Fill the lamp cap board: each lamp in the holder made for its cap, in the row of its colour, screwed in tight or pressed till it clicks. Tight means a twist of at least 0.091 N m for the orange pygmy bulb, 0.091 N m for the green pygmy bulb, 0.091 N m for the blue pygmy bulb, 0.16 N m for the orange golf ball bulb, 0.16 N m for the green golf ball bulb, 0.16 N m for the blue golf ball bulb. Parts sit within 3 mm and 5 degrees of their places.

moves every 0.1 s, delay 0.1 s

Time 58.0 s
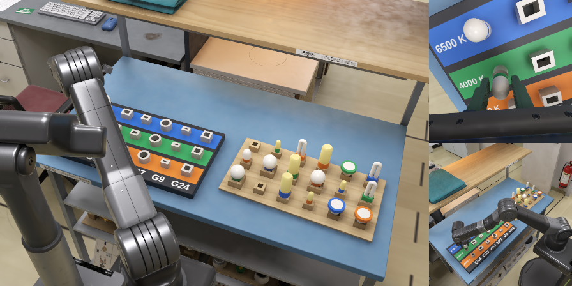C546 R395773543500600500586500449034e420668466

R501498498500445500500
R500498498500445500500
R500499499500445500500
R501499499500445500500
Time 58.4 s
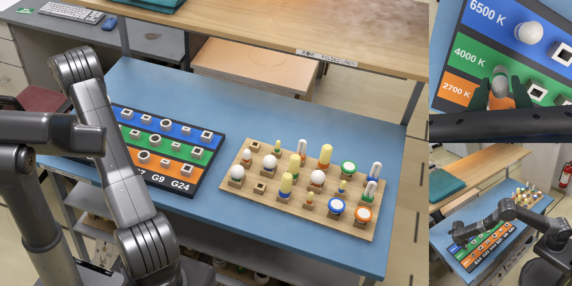C546 R395772543500600500595500530034e420668466

R501499499500445500500
R501498498501445500500
R500499498500445500500
R500498499500445500500
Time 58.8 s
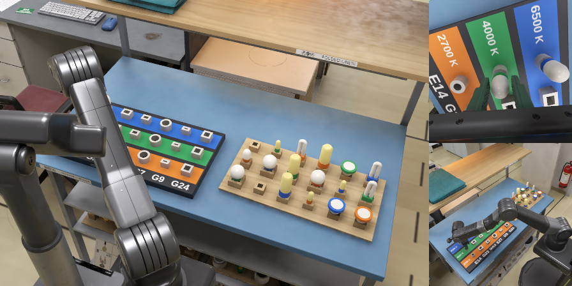C546 R395772543500600500532500595034e420668466

R501499499500449500500
R501499499500468500500
hold
hold
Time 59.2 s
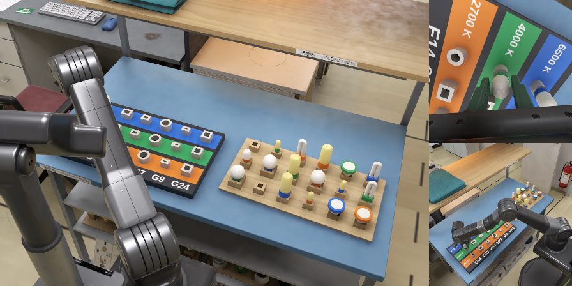C546 R395772543500600500483500599034e420668466

R501499498500500501483
hold
R501498499
hold
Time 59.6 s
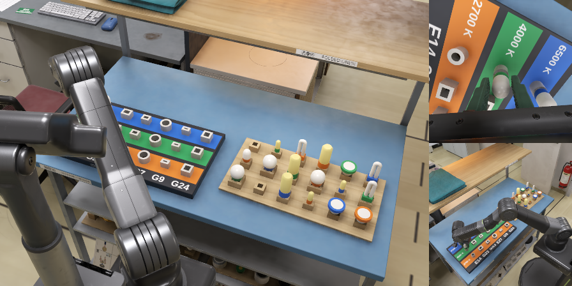C546 R396772543500600500483500599028e420668466

hold
hold
R500499498500504500500
R500499498500524500500
R500499498500544500500
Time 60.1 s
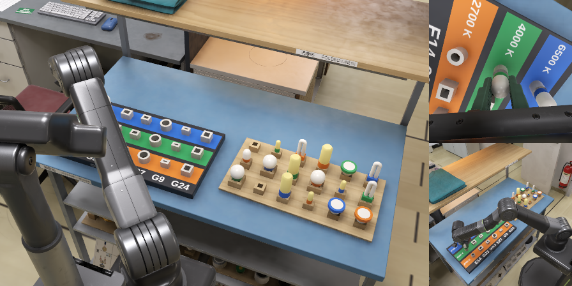C546 R396772543500600500486500599025e420668466

R500499499500553499500
R500499499500555499500
R501499499500555500500
R501499499500555500500
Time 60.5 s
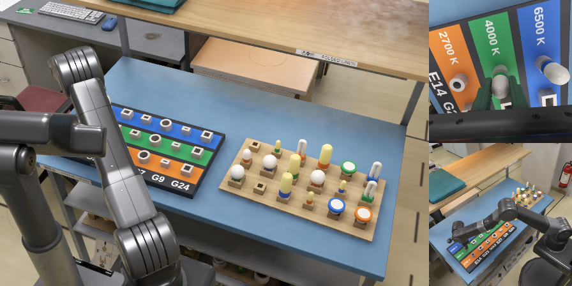C546 R396772543500600500556500583025e420668466

R501499499500555500500
R501499499500555500500
R501499499500555500500
R501499499500555500500
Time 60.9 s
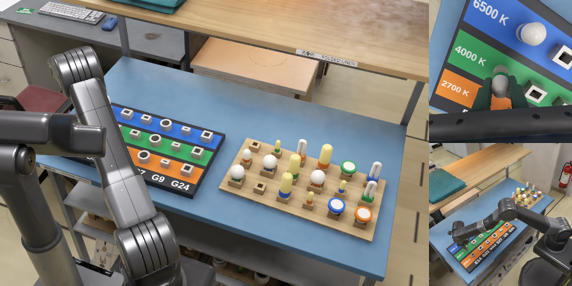C546 R395773543500600500600500504025e420668466

R501499499500555500500
R501499499500555500500
R501499499500555500500
R501499499500555500500
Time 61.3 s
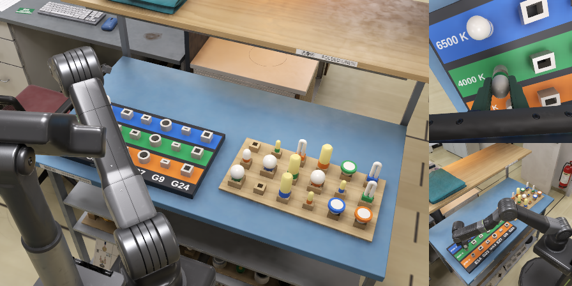C546 R395773543500600500577500436025e420668466

R502499499500555500500
R502499499500556500500
R502499499500556500500
R502499498500555500500
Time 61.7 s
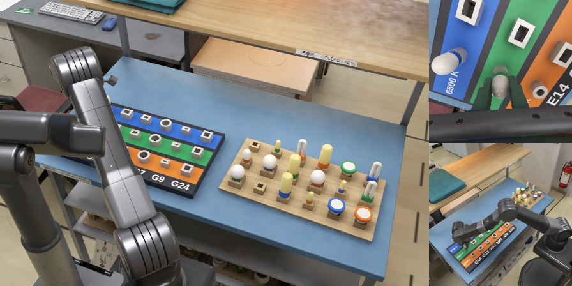C546 R395773543500600500504500400025e420668466

R502499498500555500500
R502499498500551500510
R502499498500531500509
hold
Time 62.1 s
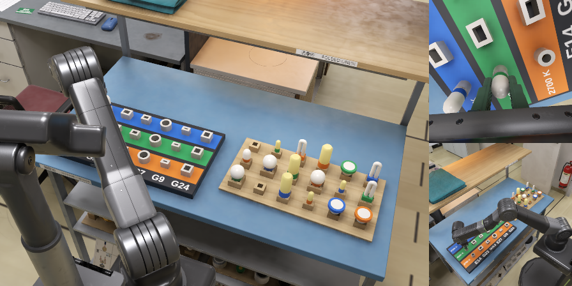C546 R395773543500600500430500428025e420668466

hold
R500499499500499500500
hold
hold
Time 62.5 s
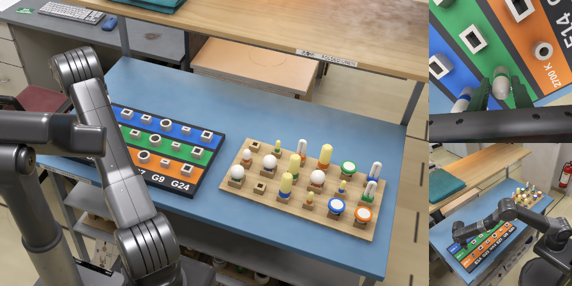C546 R396773543500600500424500435034e420668466

hold
hold
R500499499500477500500
R500499499500454500500
R501499498500446500500
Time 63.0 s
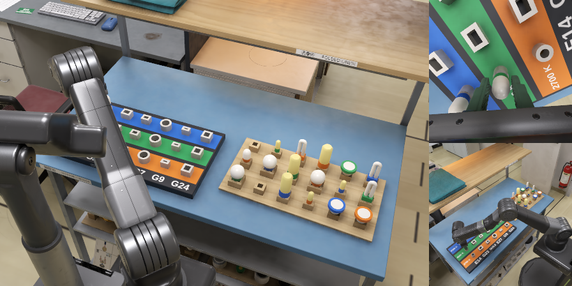C546 R396773543500600500434500425034e420668466

R501499498500446500500
R500498499500446500500
R500499499500445500500
R501499499500445500500
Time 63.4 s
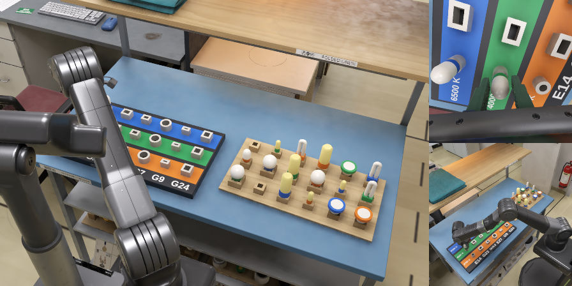C546 R395773543500600500520500402034e420668466

R501499499500446500500
R501499499500446500500
R500499498500446500500
R500499498500446500500
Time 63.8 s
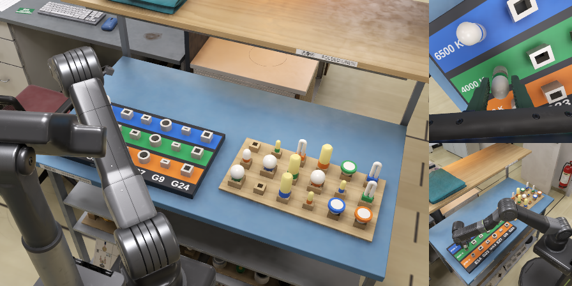C546 R396773543500600500580500440034e420668466

R501499499500446500500
R501499499500445500500
R501499499500445500500
R500498499500446500500
